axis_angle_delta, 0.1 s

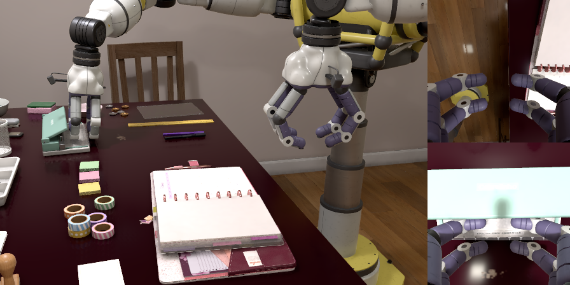R 932 -399 761, 12 -5 -99, -38 -92 0, 48, tips 29 -37 211, 29 36 210, -29 37 211, -29 -37 211. L 700 340 890, -3 -4 -100, 86 -51 0, 48, tips 29 36 211, 29 -37 210, -29 -37 210, -29 37 210. Camera 1570 992 1267, -62 -71 -34, -76 65 1

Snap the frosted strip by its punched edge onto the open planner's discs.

right position: -1.7 0.6 -0.1; rotation: 0.34 0.94 -0.02 2.1; gripper: 4.8; thumb: 0.0 -0.1 0.1; index: 0.0 0.0 0.1; middle: 0.0 0.0 0.0; ring: 0.0 0.0 0.0
left position: 0.0 0.0 0.0; gripper: 4.8; thumb: 0.0 0.0 0.0; index: 0.0 0.0 0.0; middle: 0.0 0.0 0.0; ring: 0.0 0.0 0.0
